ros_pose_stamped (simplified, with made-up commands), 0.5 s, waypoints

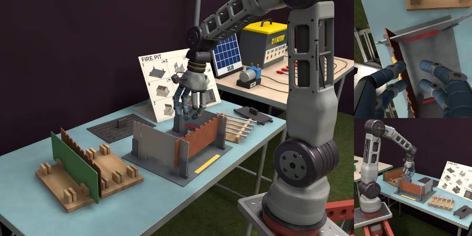R 472 -389 190, 15 3 -99, 27 -96 1, 21, tips 18 -19 147, 18 19 146, -18 19 146, -18 -18 146. Base. Camera 972 585 681, -39 -82 -42, -91 41 6
pose: {position: {x: 0.4715, y: -0.3887, z: 0.1895}, orientation: {x: -0.987, y: -0.138, z: -0.077, w: 0.006}}
gripper: {position: 0.0213}
thumb: {thumb_x: 0.0183, thumb_y: -0.0186, thumb_z: 0.1467}
index: {index_x: 0.0184, index_y: 0.0187, index_z: 0.1464}
middle: {middle_x: -0.0184, middle_y: 0.0187, middle_z: 0.1462}
ring: {ring_x: -0.0184, ring_y: -0.0182, ring_z: 0.1463}
base: {forward: 0.0000, left: 0.0000, turn_left: 0.000}

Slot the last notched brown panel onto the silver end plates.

pose: {position: {x: 0.6027, y: -0.4000, z: 0.2012}, orientation: {x: -0.986, y: 0.157, z: -0.051, w: -0.010}}
index: {index_x: 0.0184, index_y: 0.0185, index_z: 0.1461}
middle: {middle_x: -0.0184, middle_y: 0.0185, middle_z: 0.1460}
ring: {ring_x: -0.0184, ring_y: -0.0183, ring_z: 0.1463}
base: {forward: 0.0001, left: 0.0000, turn_left: 0.000}
